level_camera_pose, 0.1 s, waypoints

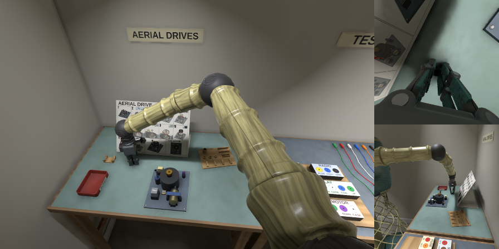R -291 792 651, 1 100 -1, 17 -1 -99, 16. Base. Head -28 39. Camera 1635, 0 63 77, 100 0 0
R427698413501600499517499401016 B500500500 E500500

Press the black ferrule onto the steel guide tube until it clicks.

R430690410501600499517499401008 B500500501 E502500
